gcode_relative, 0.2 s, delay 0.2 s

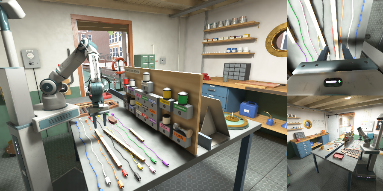R 78 -449 956, 0 1 -100, -90 44 0, 45. Base. Camera -473 -1106 1348, 82 51 -25, 53 -85 -2

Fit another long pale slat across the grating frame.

G91 G1 X-18.0 Y-33.3 Z-19.7 A0.0 B0.0 C0.0 S32.4
